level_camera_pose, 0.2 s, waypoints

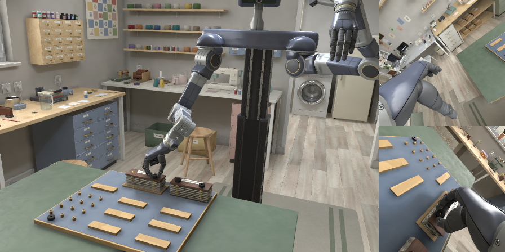R -124 569 1200, 0 100 0, -100 0 9, 15, tips 12 31 124, 24 59 125, 5 63 125, -10 42 56, -22 42 51. L 462 71 1058, 0 100 0, 36 0 93, 96, tips 15 12 123, 21 -106 124, 4 -106 125, -13 -107 122, -28 -104 102. Base. Camera 1482, 1 29 96, 100 -3 0
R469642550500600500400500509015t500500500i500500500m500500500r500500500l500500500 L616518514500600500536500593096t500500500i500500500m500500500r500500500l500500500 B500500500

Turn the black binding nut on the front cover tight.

R469642550500600500400500510001t502504499i500498500m500496499r500501499 L615518515
